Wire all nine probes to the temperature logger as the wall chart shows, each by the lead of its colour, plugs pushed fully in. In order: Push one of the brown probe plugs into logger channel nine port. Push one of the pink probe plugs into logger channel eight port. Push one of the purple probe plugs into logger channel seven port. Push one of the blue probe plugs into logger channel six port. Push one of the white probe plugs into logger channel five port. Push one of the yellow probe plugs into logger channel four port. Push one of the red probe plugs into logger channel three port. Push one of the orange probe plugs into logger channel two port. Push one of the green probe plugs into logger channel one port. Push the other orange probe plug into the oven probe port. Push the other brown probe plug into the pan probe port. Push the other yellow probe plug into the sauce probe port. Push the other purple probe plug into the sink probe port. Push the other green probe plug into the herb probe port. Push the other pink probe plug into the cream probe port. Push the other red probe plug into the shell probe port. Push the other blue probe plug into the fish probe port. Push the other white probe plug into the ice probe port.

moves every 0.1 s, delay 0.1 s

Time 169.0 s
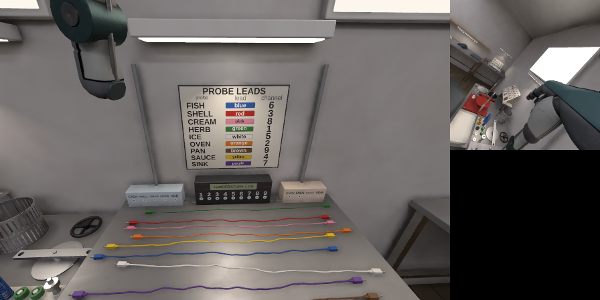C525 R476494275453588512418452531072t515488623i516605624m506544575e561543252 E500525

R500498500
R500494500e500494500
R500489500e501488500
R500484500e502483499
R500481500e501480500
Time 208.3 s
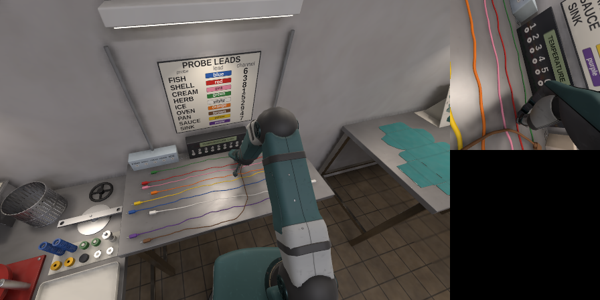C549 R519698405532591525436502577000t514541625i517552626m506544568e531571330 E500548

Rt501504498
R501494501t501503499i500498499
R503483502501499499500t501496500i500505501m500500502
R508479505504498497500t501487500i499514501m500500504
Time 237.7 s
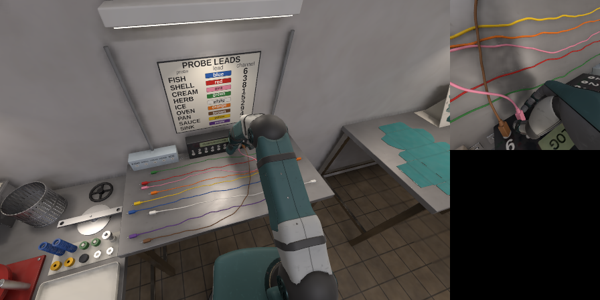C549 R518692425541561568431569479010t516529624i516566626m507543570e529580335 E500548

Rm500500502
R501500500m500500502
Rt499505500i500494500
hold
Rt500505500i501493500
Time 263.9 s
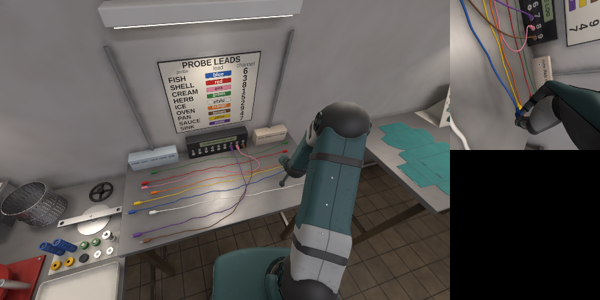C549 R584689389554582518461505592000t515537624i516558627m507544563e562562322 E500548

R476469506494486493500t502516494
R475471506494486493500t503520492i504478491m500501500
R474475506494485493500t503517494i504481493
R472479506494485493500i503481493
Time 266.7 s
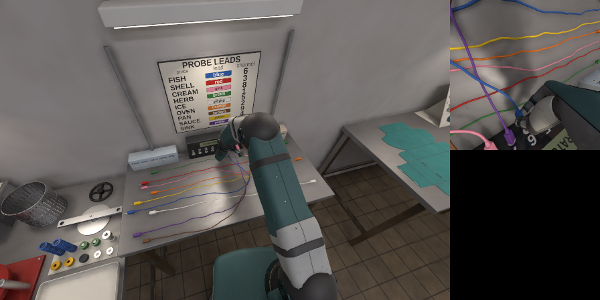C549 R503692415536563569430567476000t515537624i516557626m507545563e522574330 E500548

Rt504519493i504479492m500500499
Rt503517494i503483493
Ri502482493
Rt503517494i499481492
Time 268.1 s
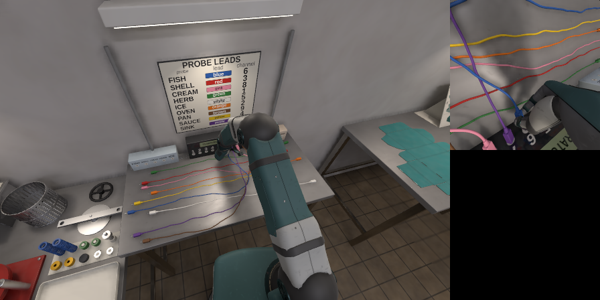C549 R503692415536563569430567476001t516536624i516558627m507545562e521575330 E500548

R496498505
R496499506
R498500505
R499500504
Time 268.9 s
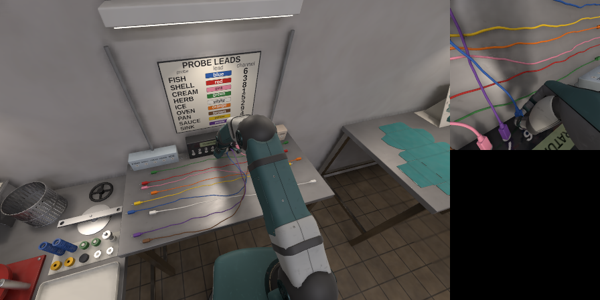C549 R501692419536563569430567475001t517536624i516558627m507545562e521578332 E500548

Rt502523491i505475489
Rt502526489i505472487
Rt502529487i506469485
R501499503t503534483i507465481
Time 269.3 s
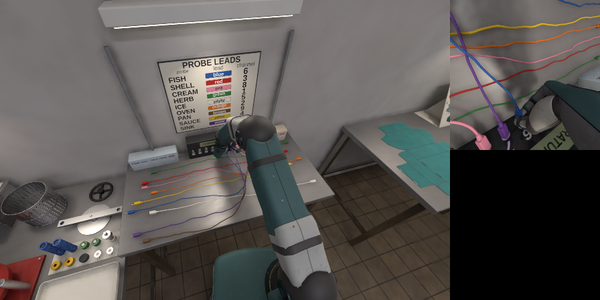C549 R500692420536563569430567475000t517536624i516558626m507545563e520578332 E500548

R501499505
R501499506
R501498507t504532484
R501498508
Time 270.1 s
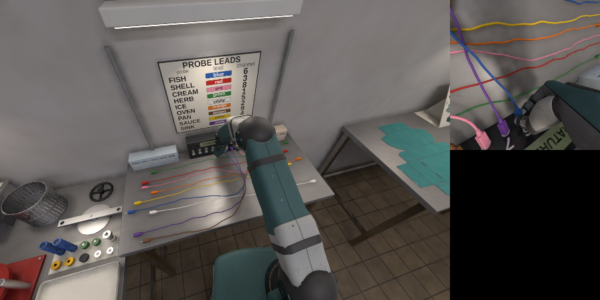C549 R500691422536563569431567474000t518538624i516558627m507545563e520580333 E500548

hold
Rt501531485i507463480
hold
hold
R501499504t500516494i503480493
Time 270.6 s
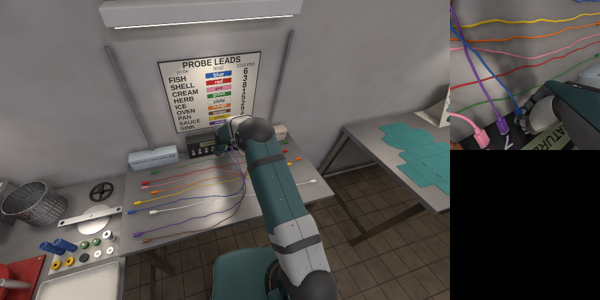C549 R500691423536563568431567474000t518538624i516559627m507545563e520580333 E500548

R500500501501499500500t501500500i501500500
R500500501t500498500i500502500
R501500501t500496500i499504500
Rt499492500i499507499m500500502
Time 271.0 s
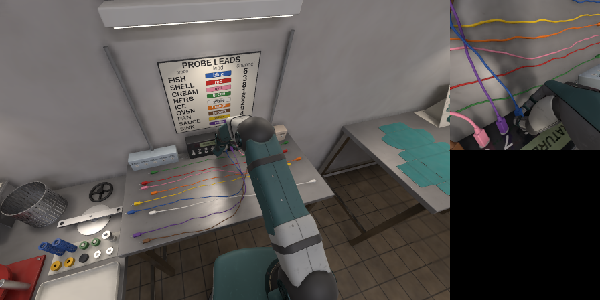C549 R500691422535563569431568474003t519536624i516562627m507545563e520580333 E500548

R500500500t498492500i499506498m500498506
Rt497496500i499502498m500499504
R499499498t498497500i500501499m499499507
R497492492
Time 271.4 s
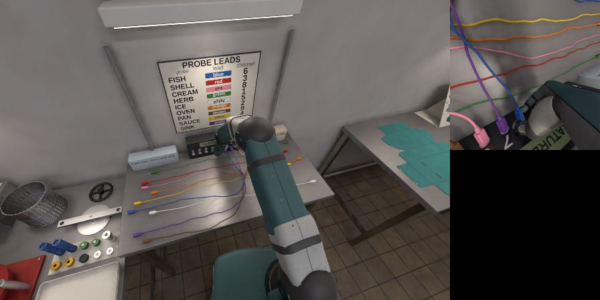C549 R500691422535563569431567474012t516529624i515566625m507544567e520580333 E500548

R496483484501500501500m500500505
R500474478502503503500t499499500m500500502
R505467476503506504500m500500502
R514466475503509506500
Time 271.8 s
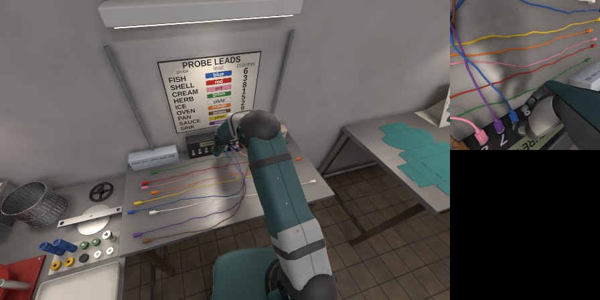C549 R500683415535562570428566478013t515527624i516567625m506544573e521571328 E500548

R522469474503512507500
R533479478503515507500m500500501
R541491483503516507500
R545499486503516506500
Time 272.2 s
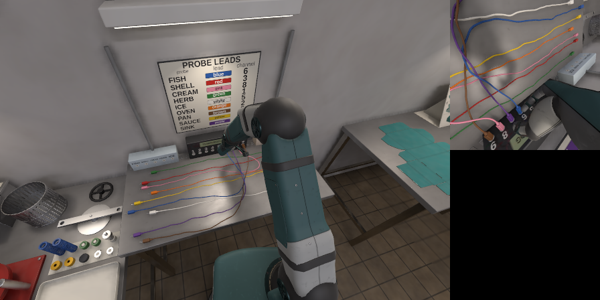C549 R511671405542562566419559496013t515527624i516567625m506543574e527556317 E500548

R546502487503516506500
R546502488503517506500
R546501489504517506500
R546501489504516505500
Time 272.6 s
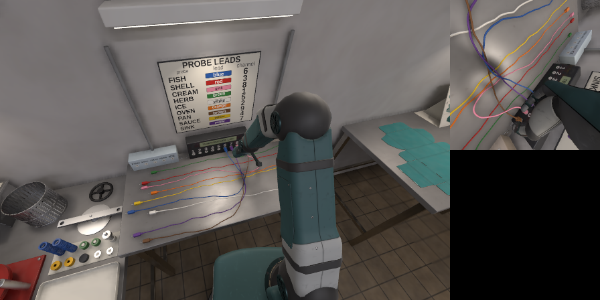C549 R531672398552564557416550520013t515527624i516567625m506543574e535552313 E500548

R546501488504516505500
R545502488504517506500
R545502489504517506500
R545501489505516505500
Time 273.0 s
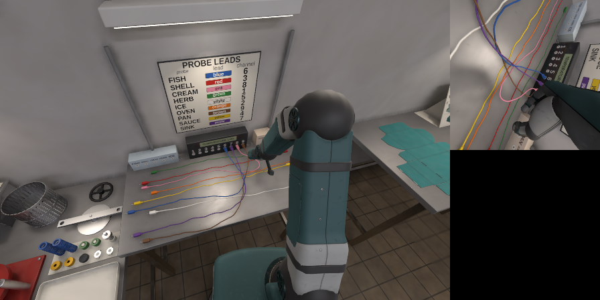C549 R550673393559566547420541544013t515527624i516567625m506543574e543550312 E500548

R544501488505516505500
R544501488505516505500
R545501489505516505500
R544502489505516505500
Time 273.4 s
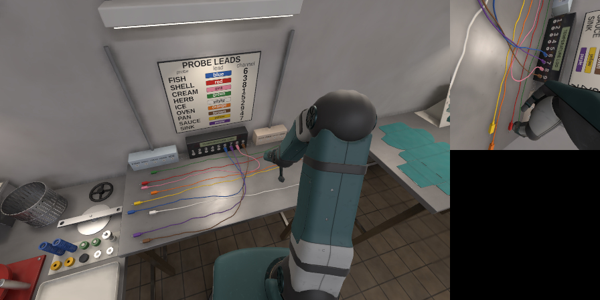C549 R569673388564568537430530565013t515527624i516567625m506543574e550549310 E500548

R544502488505516505500
R544501488506516504500
R545502488506516504500
R544505488506516504500
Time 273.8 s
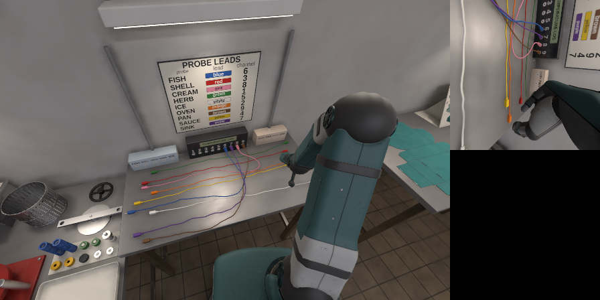C549 R587674383566570526447519583013t515527624i516567625m506543574e558550310 E500548

R543509488507516504500
R539515489507515504500
R535519490506513504500
R529519491505510502500
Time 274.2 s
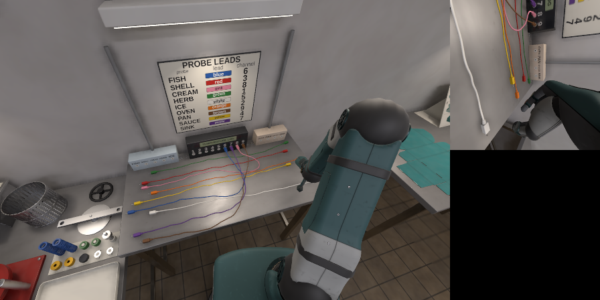C549 R605679378566573518467507594013t515527624i516567625m506543574e567554312 E500548

R524517493504508501500
R517513495502505501500
R511509496501503500500
R506505498
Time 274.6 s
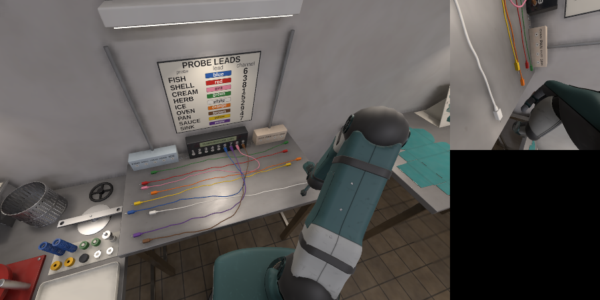C549 R614686375566574515476502597013t515527624i516567625m506543574e575560315 E500548

hold
hold
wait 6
R500510500
R500521499
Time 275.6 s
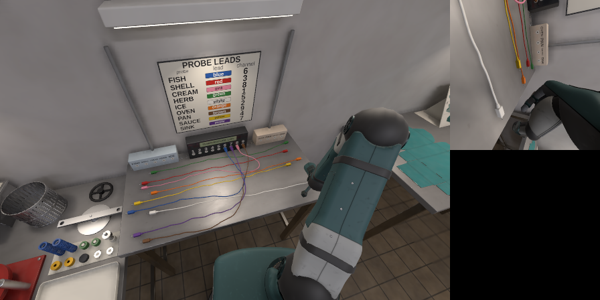C549 R615687375566573514477502597013t515527624i516567625m506543574e576561316 E500548

R500525500
R499523500
R499518500
R499514500
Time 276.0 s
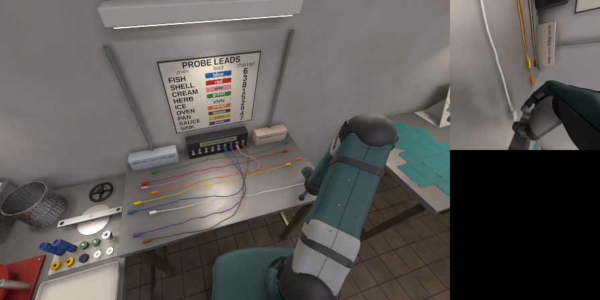C549 R615697375566573514477502597013t515527624i516567625m506543574e579569321 E500548

R499508500
hold
R500502499t500504500i500497500
hold
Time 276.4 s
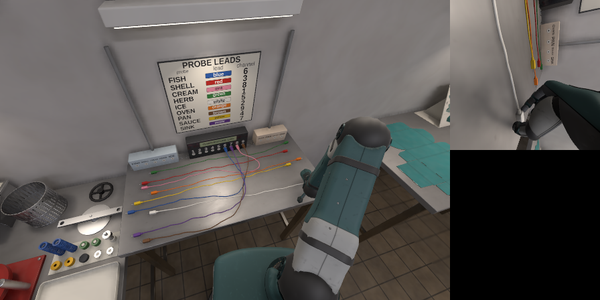C549 R614700375566573515477501597013t515527624i515567625m506543574e580572324 E500548

hold
Rt500503500i500496500
Rt500503500
Rt500503500i500495500
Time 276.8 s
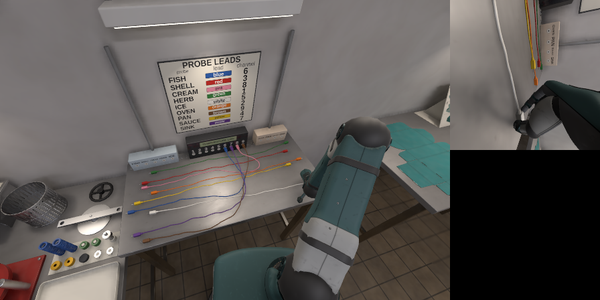C549 R614700375566573515477501597009t515530624i515566625m506543574e580572323 E500548

Rt500503500i501494500
Rt500503501i501493500
Rt500503500i501492499
Rt500504500i501491499
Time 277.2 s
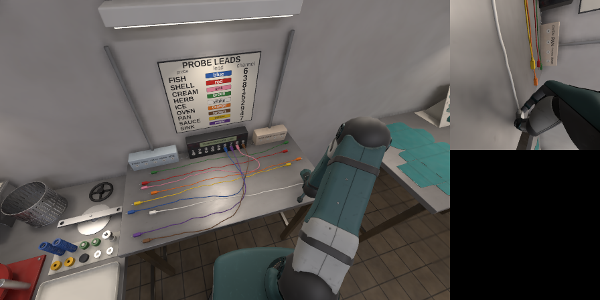C549 R614700375566573515477501597004t515534624i515564626m506543574e580572323 E500548

Rt500505500i501491499
Rt501505498i502491497
Rt502518493i504479492m500500497
Rt503528486i506469484
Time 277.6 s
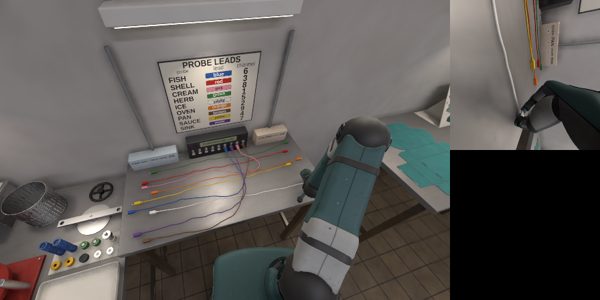C549 R614700375567573515477501597001t515536625i515561627m506543574e580572323 E500548

Rt504531484i507466482m500500497
Rm500500497
Rt504530485m500500497
Rm500500497
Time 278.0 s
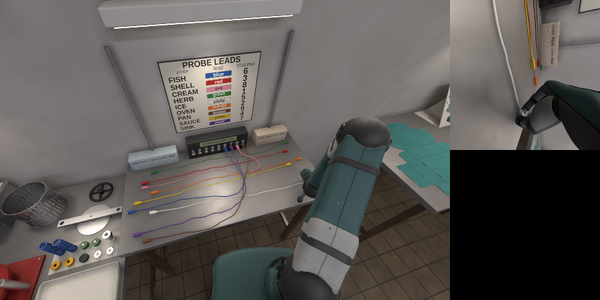C549 R614700375567573515477501597000t515538624i516559626m506544571e580572323 E500548

Rm500500497
R500497499
R500487499m500500497
R496476504498498500500t504528487i506469484m500500497
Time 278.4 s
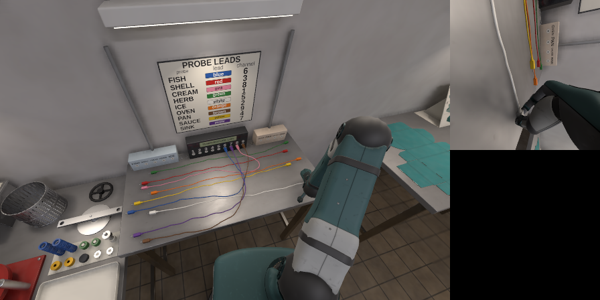C549 R614699375566573515477501597000t515538624i516559626m507544567e579572323 E500548

R489471510497494498500t503521492i505475490m500500497
R482469518496491497500t502513496i503483494m500500497
R476468524494488496500t502514495m500501498
R473467526493486495500t502517494i503482493
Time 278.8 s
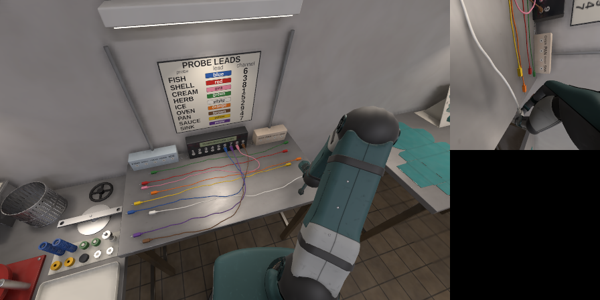C549 R608686381567572518467507594000t515537624i516559626m507544563e573562318 E500548

R471467527494486495500t502516495i503483494
R468469526494485495500
R466472524494485494500
R463476520494485494500t502519493i502480492
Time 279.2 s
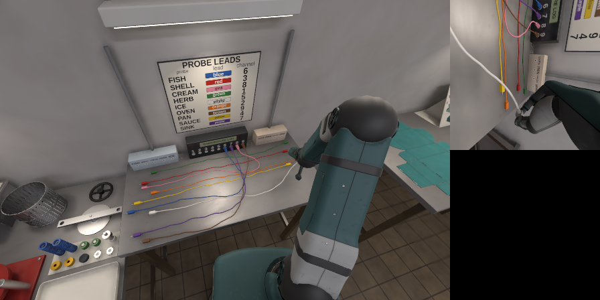C549 R595672392568568526448520583000t515537624i517559626m507545562e563553313 E500548

R460481516494484494500t503522491i503476490
R458486513495484494500t504525489i505474488
R456491509495484495500t503522491i504477490
R455495506496484495500t503524489i505474488
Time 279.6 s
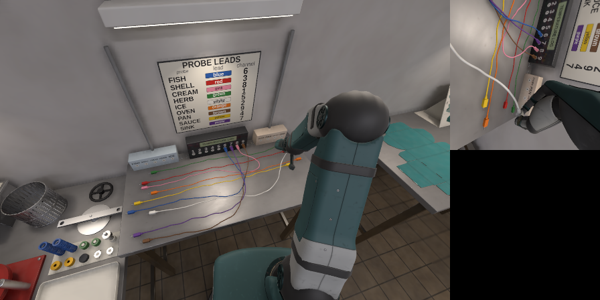C549 R578664399567564537432532566000t515537624i516559626m507545562e555549310 E500548

R454498503496484495500t503521491i503477490
R453501501496484495500t504524489i501474487
R452503499496483494500t505523490i503475489
R452504498497483494500t505520492i503479491
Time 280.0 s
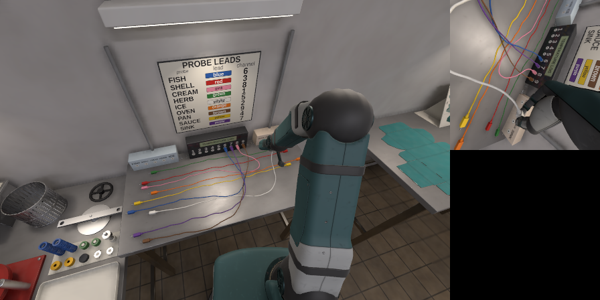C549 R558663400562561549422542546000t514537624i516559626m507545562e547548309 E500548

R452505497497484495500t505522491i503478490
R452506496497484495500t506525489i505475488
R452505497497483495500t504522491i502477490
R452506497497483494500t506525489i500475488
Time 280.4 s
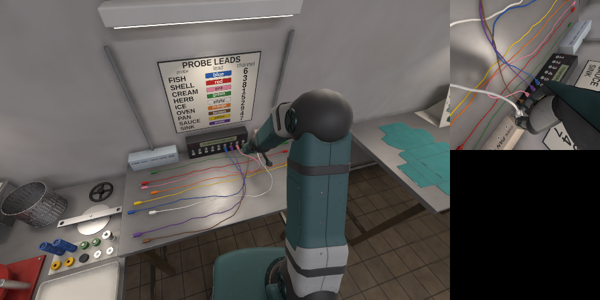C549 R538665399553558561417551523000t514537624i518558626m507545562e540548309 E500548

R453509498497484494500t507528487i504472486
R454513499498484494500t507531485i505469484
R455519501498484494500t506532484i506468484
R458526503498484494500
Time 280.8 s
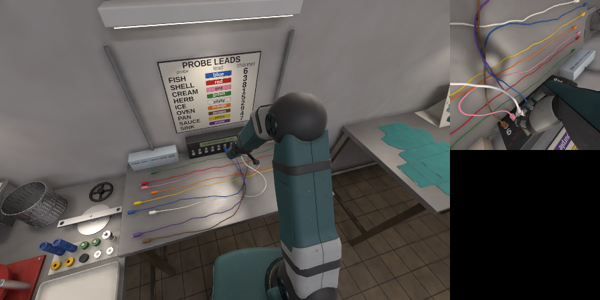C549 R518670399542556571420559500000t516537624i516558626m507545562e532551311 E500548

R461533504498485494500i506468483
R465536507498486494500
R469535511499488495500
R475528516499492497500
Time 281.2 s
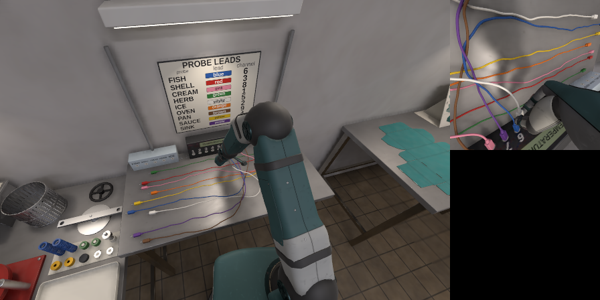C549 R502684402531555578428566482000t517538624i516559626m507545562e523561320 E500548

R482518521500496498500
R488509521
R493505517
R496502511500500500500t503529486i506470485
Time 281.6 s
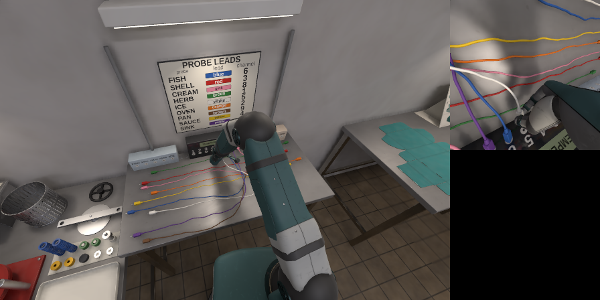C549 R495692411528555579430568477000t517538624i516559626m507545562e518572327 E500548

Rt503526489i506473488
Rt502518493i504480492m500501499
R500500499t501514495i503484494
Rt501515495
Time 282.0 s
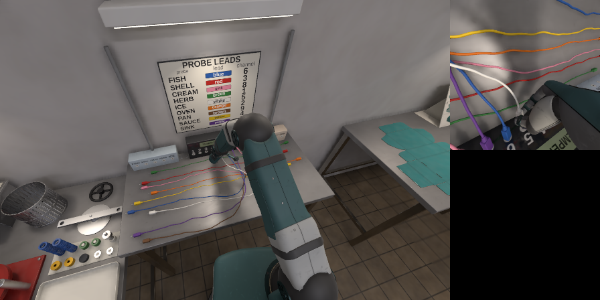C549 R494692413528555579431568477000t517537624i517559626m507545562e518574328 E500548

Ri501483494m500500501
hold
hold
hold
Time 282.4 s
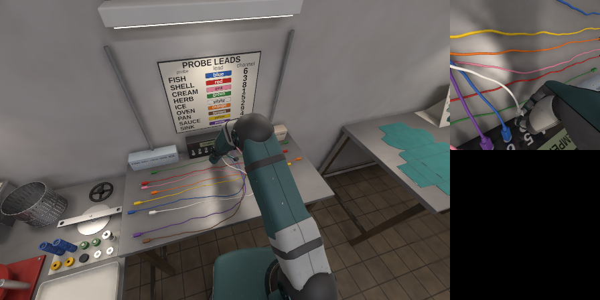C549 R494692413528555579431568477001t517537624i516559626m507546562e518574328 E500548

hold
R498500503
R496499506499500499500
R496499506
R498500505
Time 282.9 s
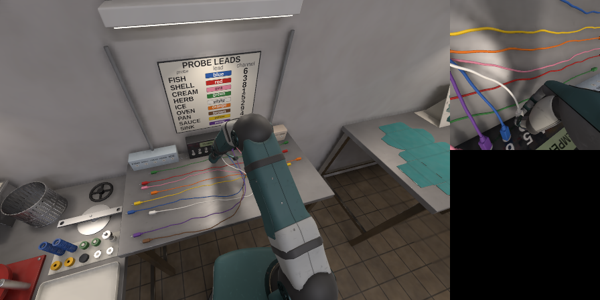C549 R493692414528555579431568477001t517537624i516559626m507546562e517575328 E500548

R499500505500500500500
R499499505
R498500505
R498500506t501517493i503482493
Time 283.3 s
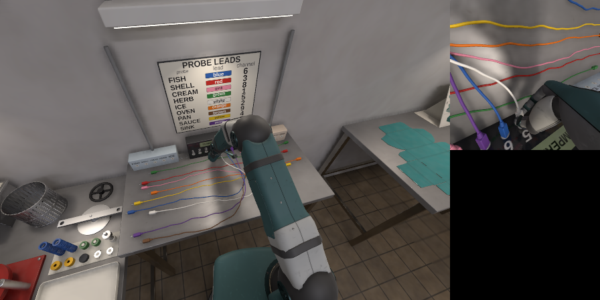C549 R492692416528556578431568476001t517537624i516559626m507546562e517576329 E500548

Rt501521492i504479491
Rt501523490i505476489
Rt501526488i504473487
Rt502529486i505470485
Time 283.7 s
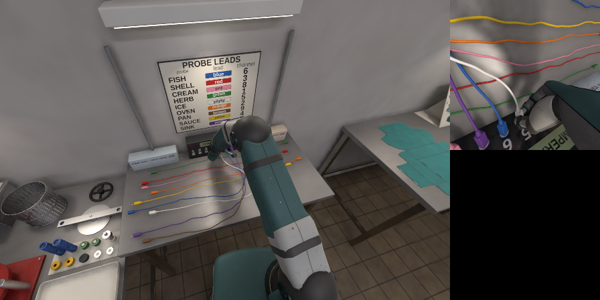C549 R492692417528556578431568476000t517537624i517559626m507546563e517577330 E500548

R500500502t503532484i507467483
R501499503
R501498506
R501498508t502531485
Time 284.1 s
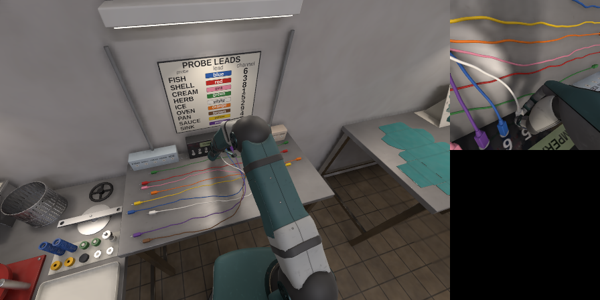C549 R492692417528556578431568476000t517538624i516559626m507546563e517577330 E500548

R501497509501500500500
R500497510
R500497511
R500498512
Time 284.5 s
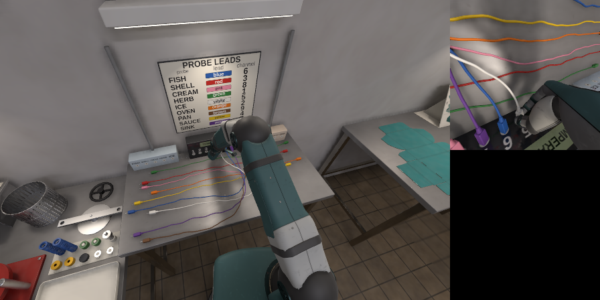C549 R492691419528556578431569476000t517538624i516559626m507546563e517577331 E500548

R500498510
R500497510
hold
hold
